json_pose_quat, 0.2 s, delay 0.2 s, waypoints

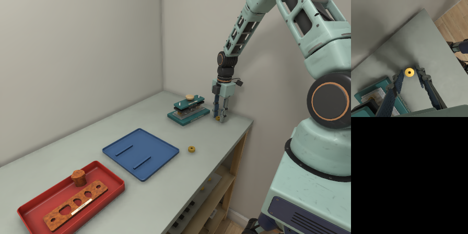R 421 -323 25, -1 1 -100, -91 41 1, 40. Base. Camera 98 471 514, 51 -68 -52, -80 -61 1
{"arm": {"position": [0.421, -0.323, 0.025], "rotation": [0.001, 0.545, -0.838, -0.004], "gripper": 0.040}, "base": [0.000, 0.000, 0.000]}

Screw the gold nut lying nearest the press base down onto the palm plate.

{"arm": {"position": [0.421, -0.322, 0.025], "rotation": [0.002, 0.546, -0.837, -0.006], "gripper": 0.021}}
